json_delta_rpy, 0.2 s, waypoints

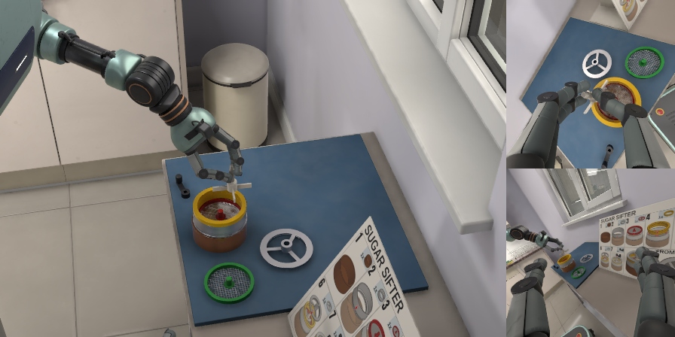R 450 -190 245, 34 94 -7, 88 -34 -34, 126, tips 0 -75 146, 12 74 147, -12 74 147. L 372 304 172, 63 -7 -78, -55 -75 -38, 4, tips 0 11 145, 12 -9 147, -12 -12 147. Camera 649 -853 1266, -14 72 -67, 98 19 0

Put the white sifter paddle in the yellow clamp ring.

{"right": {"position": {"x": 0.5, "y": 0.3, "z": 0.2}}, "left": {"position": {"x": -17.3, "y": -15.6, "z": -10.0}, "rotation": {"roll": -0.2, "pitch": 0.1, "yaw": 0.1}, "grip": 0.00, "thumb": {"thumb_x": 0.0, "thumb_y": -2.0, "thumb_z": 0.0}, "index": {"index_x": 0.0, "index_y": 1.0, "index_z": -1.0}, "middle": {"middle_x": 0.0, "middle_y": 3.0, "middle_z": -1.0}}}
